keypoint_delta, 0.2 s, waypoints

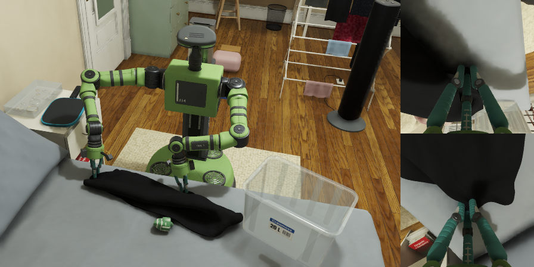R -424 1207 1300, 0 95 -31, -1 -31 -95, 10. L 1 1206 1224, 20 95 -23, 34 16 93, 14. Camera 1222, 4 58 81, 100 -6 0

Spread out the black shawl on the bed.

R490482507496502518495510525 L521483510481504506479508521
